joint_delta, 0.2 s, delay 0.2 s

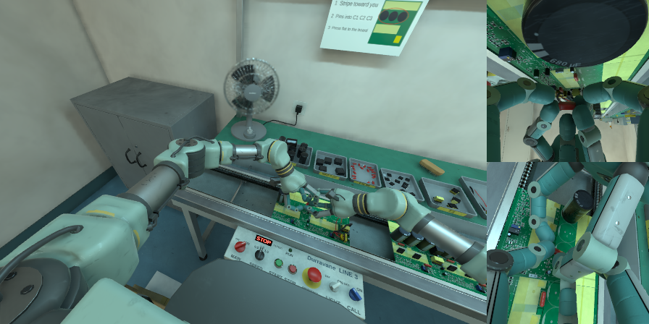R joints 60 38 -77 90 -93 46 -147, 554 -18 132, 19 75 -64, 98 -21 4, 11, tips 0 -25 147, 7 4 147, -6 4 146. L joints 74 19 -92 68 -82 65 34, 547 -10 120, -14 -66 -74, 93 16 -32, 32, tips 0 26 132, 20 -11 133, -20 -12 132. Torso joints 366. Base. Head 22 42. Camera 104 74 680, 68 26 -68, 38 -93 3

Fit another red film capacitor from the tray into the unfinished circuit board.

R500500500500500500500489t500509497i492494495m506494496 L505507501506501505499501t500502500i504498500m496498500 B500500500 E500500
